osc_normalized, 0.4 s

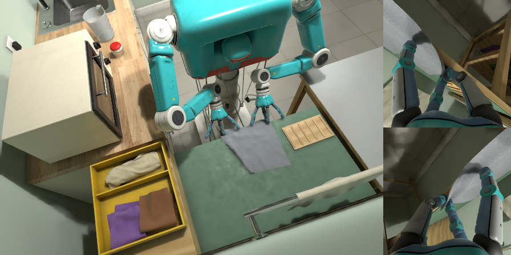R 298 -119 758, 72 1 -69, 69 1 72, 0, tips 0 -8 126, 78 0 121, 0 4 127, -85 0 117. L 303 101 765, 70 -3 -72, -71 5 -70, 0, tips 0 6 126, 75 0 122, 0 -6 128, -76 0 122. Base. Camera 775 -259 1773, -48 0 -88, 25 96 -14

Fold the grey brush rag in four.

[0.000, 0.000, 0.000, 0.000, 0.000, 0.000, 1.00, 0.000, 0.000, 0.000, 0.000, 0.000, 0.000, 0.000, 0.000, 0.000, 0.000, 0.000, 0.000, 0.000, 0.000, 0.000, 0.000, 0.000, 0.000, 1.00, 0.000, 0.000, 0.000, 0.000, 0.000, 0.000, 0.000, 0.000, 0.000, 0.000, 0.000, 0.000, 0.000, 0.000, 0.000]
